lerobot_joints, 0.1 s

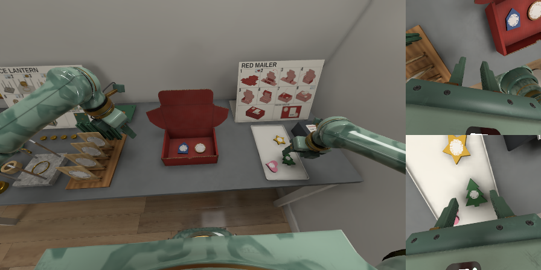R joints 29 75 -41 115 82 -82 71, 419 -406 61, 21 -3 -98, -17 -99 0, 63. L joints 64 53 -53 113 115 -118 56, 471 250 182, 9 -13 -99, -58 -81 6, 30. Torso joints 295. Base. Head -3 53. Camera 157 -4 571, 60 -3 -80, -5 -100 0
{"right_j1.pos": 28.5, "right_j2.pos": 74.7, "right_j3.pos": -41.0, "right_j4.pos": 114.7, "right_j5.pos": 82.2, "right_j6.pos": -81.8, "right_j7.pos": 70.7, "right_grip.pos": 58, "left_j1.pos": 64.4, "left_j2.pos": 53.2, "left_j3.pos": -52.9, "left_j4.pos": 113.0, "left_j5.pos": 115.0, "left_j6.pos": -118.1, "left_j7.pos": 55.9, "left_grip.pos": 27, "t1.pos": 294.6, "forward.pos": 0.0, "left.pos": 0.0, "turn_left.pos": 0.0, "pan.pos": -3.0, "tilt.pos": 53.3}

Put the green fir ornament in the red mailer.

{"right_j1.pos": 26.1, "right_j2.pos": 71.9, "right_j3.pos": -42.2, "right_j4.pos": 111.5, "right_j5.pos": 77.2, "right_j6.pos": -78.2, "right_j7.pos": 69.1, "right_grip.pos": 58, "left_j1.pos": 64.4, "left_j2.pos": 53.2, "left_j3.pos": -52.9, "left_j4.pos": 113.1, "left_j5.pos": 115.1, "left_j6.pos": -118.0, "left_j7.pos": 55.9, "left_grip.pos": 27, "t1.pos": 294.5, "forward.pos": 0.0, "left.pos": 0.0, "turn_left.pos": 0.0, "pan.pos": -3.0, "tilt.pos": 53.3}
